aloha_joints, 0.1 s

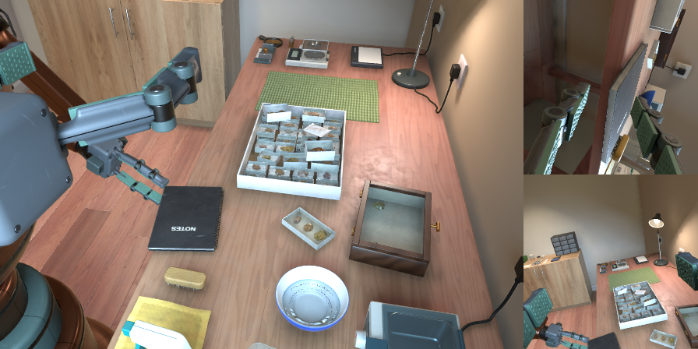R joints 37 50 13 111 -58 71 -37, 484 -169 1227, 19 98 -7, 98 -19 8, 138. L joints -37 56 -16 119 -133 -13 -103, 338 279 689, 87 -36 -35, 32 -14 94, 54. Torso joints 309. Camera 624 -491 1379, -4 77 -64, 100 5 1
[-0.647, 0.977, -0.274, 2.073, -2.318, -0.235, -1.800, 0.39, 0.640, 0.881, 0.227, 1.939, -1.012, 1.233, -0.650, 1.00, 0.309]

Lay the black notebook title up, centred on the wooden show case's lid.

[-0.551, 0.986, -0.401, 1.922, -2.435, -0.537, -1.686, 0.37, 0.640, 0.881, 0.227, 1.939, -1.011, 1.233, -0.650, 1.00, 0.309]
